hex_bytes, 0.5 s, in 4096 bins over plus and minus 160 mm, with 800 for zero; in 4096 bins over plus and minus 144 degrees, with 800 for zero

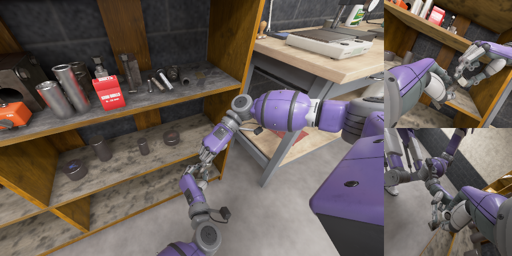R 52 455 328, -33 94 -7, -63 -27 -73, 17, tips 15 23 124, 16 65 126, 6 44 71, -10 40 63. L 31 497 326, 37 33 87, 81 35 -48, 13, tips 16 -26 124, 24 -55 126, 8 -54 125, -11 -44 55. Head -36 42. Camera 1082, 0 67 74, 100 0 0

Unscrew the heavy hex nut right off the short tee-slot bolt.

8067FE8028067FF69AFA78008008008008008008028027C88008077D8800800800800800800FF4800800800800800800800800800800800800800800
